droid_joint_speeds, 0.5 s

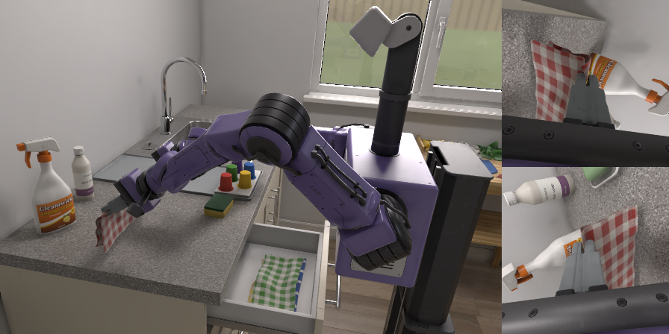R joints 85 22 101 91 7 95 132, 668 -37 1056, 81 -2 -59, -59 1 -81, 2. L joints 142 16 27 101 -106 -34 20, 671 151 1057, 81 -1 -58, 58 -1 81, 2. Torso joints 731. Base. Camera 182 903 1555, 18 -90 -41, -98 -21 4

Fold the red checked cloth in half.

[-0.01, -0.01, 0.00, -0.02, 0.01, -0.02, 0.00, 0.94, -0.02, -0.01, 0.00, -0.02, 0.01, 0.01, -0.02, 1.00, 0.000, -0.247, 0.000, 0.004]
